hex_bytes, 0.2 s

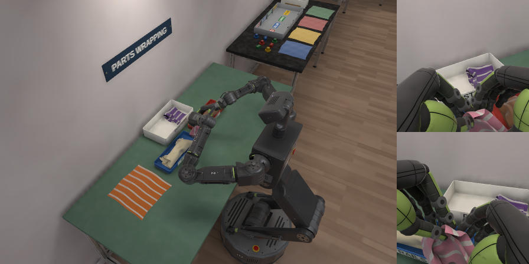R 5 1215 1230, -37 79 -50, -84 -6 53, 45, tips 15 17 124, 21 77 125, 4 77 125, -13 77 122, -28 78 109. L -17 1188 1211, 12 87 47, 83 17 -52, 0, tips 14 -37 125, 22 -51 126, 4 -52 127, -12 -47 121, -28 -49 109. Base. Camera 1407, -1 73 69, 100 1 0

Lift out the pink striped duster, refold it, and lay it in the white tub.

8008008008008008009F88018188008007E58008007E48008007E58018067E3800800800800800800800FFF800800800800800800800800800800800800800800800800800800
